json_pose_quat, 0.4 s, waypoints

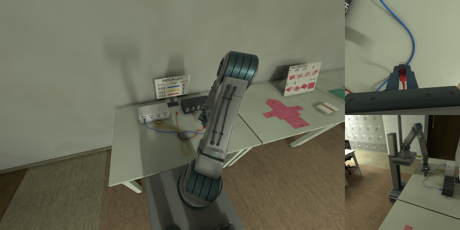R 417 -262 92, 9 -16 -98, -86 -52 0, 13. Base. Camera -2 128 813, 63 -19 -76, -29 -96 0
{"arm": {"position": [0.417, -0.262, 0.092], "rotation": [0.046, 0.867, -0.490, 0.078], "gripper": 0.013}, "base": [0.000, 0.000, 0.000]}

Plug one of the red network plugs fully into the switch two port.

{"arm": {"position": [0.486, -0.258, 0.090], "rotation": [0.009, 0.983, -0.175, 0.056], "gripper": 0.012}}
